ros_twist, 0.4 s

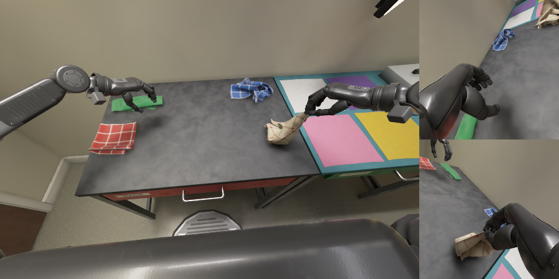R 380 -356 1042, 15 29 -95, 81 51 29, 0, tips 14 48 120, 21 56 125, 4 54 123, -13 53 121, -27 55 110. L 524 191 985, 7 -24 -97, -61 75 -23, 47, tips 15 -16 124, 21 -77 126, 4 -78 126, -13 -78 122, -28 -80 110. Base. Head -5 56. Camera 69 -7 1410, 54 -5 -84, -9 -100 0

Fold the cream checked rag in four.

right_twist: {linear: {x: 0.047, y: 0.049, z: 0.153}, angular: {x: 0.19, y: -0.18, z: 0.06}}
right_gripper: {position: 0.000}
right_thumb: {thumb_x: 0.000, thumb_y: 0.000, thumb_z: 0.000}
right_index: {index_x: 0.000, index_y: 0.000, index_z: 0.000}
right_middle: {middle_x: 0.000, middle_y: 0.000, middle_z: 0.000}
right_ring: {ring_x: 0.000, ring_y: 0.000, ring_z: 0.000}
right_little: {little_x: 0.000, little_y: 0.000, little_z: 0.000}
left_twist: {linear: {x: -0.018, y: -0.008, z: -0.002}, angular: {x: -0.13, y: 0.30, z: 0.14}}
left_gripper: {position: 0.047}
left_thumb: {thumb_x: 0.000, thumb_y: 0.000, thumb_z: 0.000}
left_index: {index_x: 0.000, index_y: 0.000, index_z: 0.000}
left_middle: {middle_x: 0.000, middle_y: 0.000, middle_z: 0.000}
left_ring: {ring_x: 0.000, ring_y: 0.000, ring_z: 0.000}
left_little: {little_x: 0.000, little_y: 0.000, little_z: 0.000}
cmd_vel: {linear: {x: 0.000, y: 0.000}, angular: {z: 0.000}}
head: {pan: 0.00, tilt: 0.00}
